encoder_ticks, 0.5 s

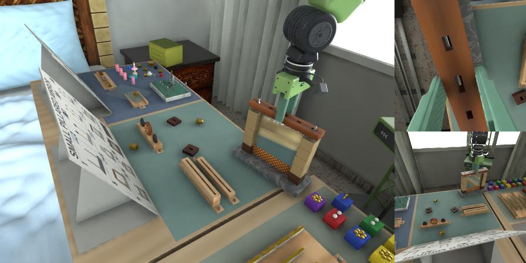R joints -8 23 122 0 35 59, 670 90 198, 0 0 -100, 77 63 0, 35. Torso joints 573. Base. Camera 957 686 585, -6 -80 -59, -100 4 4
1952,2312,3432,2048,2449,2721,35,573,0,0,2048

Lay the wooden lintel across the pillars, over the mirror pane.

1952,2321,3438,2046,2434,2722,0,573,0,0,2048
